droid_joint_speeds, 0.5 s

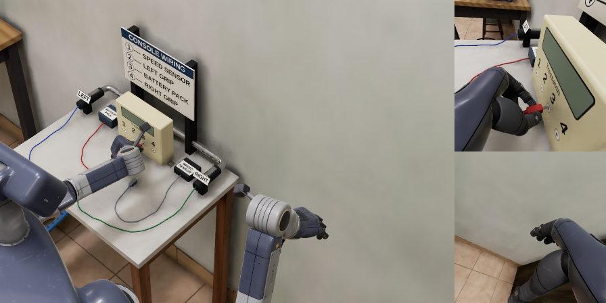R joints 39 73 -30 96 45 -116 19, 521 -282 424, 0 0 -100, 100 0 0, 96, tips 15 -12 123, 21 106 124, 4 106 125, -13 107 122, -28 104 102. L joints 33 38 -43 51 -29 -61 136, 643 452 63, 67 15 -73, 22 -98 0, 2, tips 17 -35 124, 16 -59 126, 7 -45 63, -10 -43 56, -22 -41 51. Torso joints 616. Base. Camera -234 -809 1662, 49 48 -73, 73 -68 4

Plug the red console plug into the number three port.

[0.00, 0.00, 0.00, 0.00, 0.00, 0.00, 0.00, 0.00, 0.000, 0.000, 0.000, 0.000, 0.000, 0.000, 0.000, 0.000, 0.000, 0.000, 0.000, 0.000, 0.000, 0.000, 0.000, 0.09, -0.05, -0.02, 0.07, 0.01, 0.12, -0.11, 1.00, 0.000, 0.000, 0.000, 0.000, 0.000, 0.000, 0.000, 0.001, 0.002, 0.000, 0.000, 0.000, 0.000, 0.000, 0.000, 0.000, 0.000, 0.000, 0.000]
